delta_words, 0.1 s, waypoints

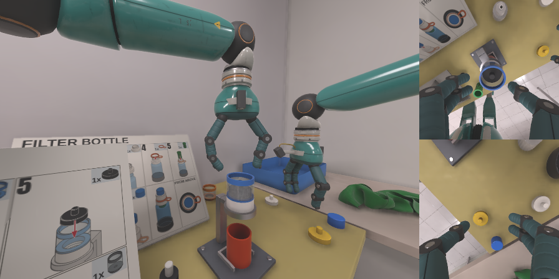R 257 176 374, -1 100 0, -5 0 100, 68, tips 0 -43 145, 12 42 146, -12 42 146. L 56 64 283, 1 100 -3, 100 -1 4, 64, tips 0 42 145, 12 -42 146, -12 -37 146. Base. Camera 282, 0 7 100, 100 0 0

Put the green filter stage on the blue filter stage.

R left 1 up 1 tipaway 0 open 1t500500500i500500500m500500500 L left 93 up 9 near 1 tipaway 0 open 6t500503501i500499501m500494500 B500500500
